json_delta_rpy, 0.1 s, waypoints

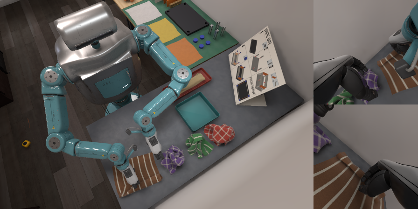R 638 -155 789, 11 -1 -99, 99 -10 11, 10, tips 15 35 124, 21 60 126, 4 60 125. L 584 7 881, 5 1 -100, -100 -1 -5, 60, tips 15 -9 125, 21 -84 126, 4 -84 125. Base. Camera 757 -40 1781, -40 19 -90, 51 86 -5

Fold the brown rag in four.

{"right": {"position": {"x": -1.4, "y": 5.5, "z": -16.0}, "rotation": {"roll": -0.5, "pitch": -0.2, "yaw": -1.0}, "grip": 0.12, "thumb": {"thumb_x": 0.3, "thumb_y": -1.6, "thumb_z": 0.9}, "index": {"index_x": 0.0, "index_y": 0.6, "index_z": 0.2}, "middle": {"middle_x": 0.0, "middle_y": 0.0, "middle_z": 0.5}}, "left": {"position": {"x": -0.1, "y": 0.4, "z": -0.1}, "rotation": {"roll": -0.5, "pitch": 0.4, "yaw": 0.0}, "thumb": {"thumb_x": 0.2, "thumb_y": 0.3, "thumb_z": 0.0}, "index": {"index_x": 0.8, "index_y": -0.4, "index_z": 0.0}, "middle": {"middle_x": 0.0, "middle_y": 0.2, "middle_z": 0.0}}, "base": {"forward": 0.2, "left": -0.4, "turn_left": 0.0}}
